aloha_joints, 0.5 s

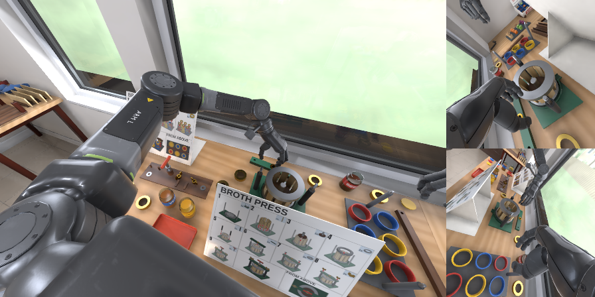R joints 103 65 -107 76 132 -74 -74, 473 -375 292, 0 0 -100, 21 98 0, 31, tips 15 23 124, 23 69 125, 7 70 125, -10 40 66, -21 39 59. L joints 91 25 -112 73 130 -49 -59, 503 48 170, -4 4 -100, 0 100 4, 51, tips 15 -15 125, 21 -80 126, 4 -81 126, -12 -79 121, -27 -81 109. Torso joints 375. Base. Head 27 48. Camera 64 34 686, 59 31 -75, 46 -89 0
[1.582, 0.429, -1.949, 1.281, 2.263, -0.848, -1.030, 0.53, 0.015, -0.015, 0.125, 0.021, -0.080, 0.126, 0.004, -0.081, 0.126, -0.012, -0.079, 0.121, -0.027, -0.081, 0.109, 1.800, 1.140, -1.867, 1.332, 2.305, -1.286, -1.294, 0.33, 0.015, 0.023, 0.124, 0.023, 0.069, 0.125, 0.007, 0.070, 0.125, -0.010, 0.040, 0.066, -0.021, 0.039, 0.059, 0.375, 0.000, 0.000, 0.000, 0.474, 0.839]

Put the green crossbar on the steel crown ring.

[1.847, 0.198, -2.458, 1.360, 2.116, -0.312, 0.087, 0.43, 0.015, -0.019, 0.125, 0.021, -0.075, 0.125, 0.004, -0.077, 0.125, -0.012, -0.078, 0.121, -0.027, -0.079, 0.110, 1.798, 1.141, -1.867, 1.331, 2.305, -1.285, -1.296, 0.32, 0.015, 0.023, 0.124, 0.023, 0.069, 0.125, 0.007, 0.070, 0.125, -0.010, 0.040, 0.066, -0.021, 0.039, 0.059, 0.376, 0.000, 0.000, 0.000, 0.473, 0.839]
